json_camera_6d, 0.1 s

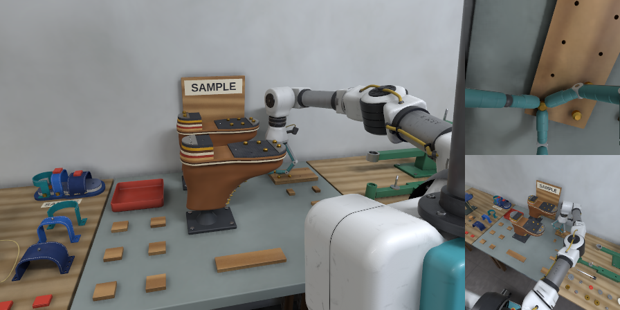R 154 85 1090, 1 92 38, -2 38 -92, 8, tips 0 -11 166, 9 5 167, -10 5 167. Base. Camera 485, 0 -93 -38
{"arm": {"position": [0.154, 0.085, 1.090], "rotation": [1.000, 0.004, -0.024, -0.023, 0.382, -0.924], "gripper": 0.008, "thumb": [0.000, -0.011, 0.166], "index": [0.009, 0.005, 0.167], "middle": [-0.010, 0.005, 0.167]}, "base": [0.000, 0.000, 0.000]}

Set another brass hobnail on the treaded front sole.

{"arm": {"position": [0.154, 0.083, 1.089], "rotation": [1.000, 0.004, -0.024, -0.023, 0.382, -0.924], "gripper": 0.000, "thumb": [0.000, -0.009, 0.166], "index": [0.006, 0.003, 0.166], "middle": [-0.007, 0.004, 0.165]}, "base": [0.000, 0.000, 0.000]}
